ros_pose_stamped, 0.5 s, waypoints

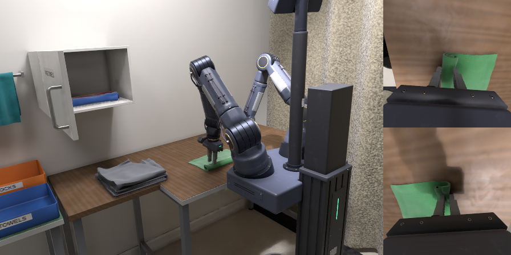R 423 -138 22, 18 1 -98, -98 -2 -18, 11. L 416 82 55, 12 0 -99, 99 2 12, 28. Base. Camera -718 958 665, 80 -53 -28, -57 -82 -6
right_pose: {position: {x: 0.4228, y: -0.1384, z: 0.0218}, orientation: {x: -0.713, y: 0.695, z: -0.064, w: 0.066}}
right_gripper: {position: 0.0112}
left_pose: {position: {x: 0.4157, y: 0.0818, z: 0.0546}, orientation: {x: 0.698, y: 0.713, z: 0.043, w: 0.042}}
left_gripper: {position: 0.0276}
base: {forward: 0.0000, left: 0.0000, turn_left: 0.000}

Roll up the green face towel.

right_pose: {position: {x: 0.4223, y: -0.1389, z: 0.0184}, orientation: {x: -0.713, y: 0.696, z: -0.062, w: 0.062}}
right_gripper: {position: 0.0092}
left_pose: {position: {x: 0.4148, y: 0.0822, z: 0.0250}, orientation: {x: 0.698, y: 0.713, z: 0.050, w: 0.051}}
base: {forward: -0.0001, left: 0.0002, turn_left: 0.000}
